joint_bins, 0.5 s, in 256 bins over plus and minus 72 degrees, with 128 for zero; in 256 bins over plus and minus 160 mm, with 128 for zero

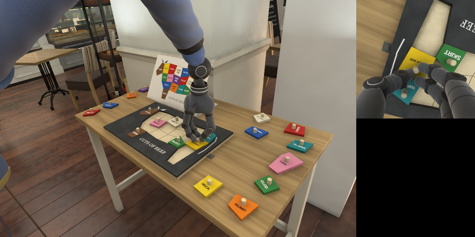R joints 32 128 -68 114 -51 21 31, 238 -837 46, -1 7 -100, 53 84 5, 2, tips 0 -14 177, 15 13 179, -15 8 177. Torso joints 564. Base. Camera -459 -751 529, 87 -2 -49, -8 -99 -10

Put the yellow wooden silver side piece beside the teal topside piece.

128 128 128 128 128 128 128 23 128 119 129 128 140 130 128 134 129 128 128 128 128
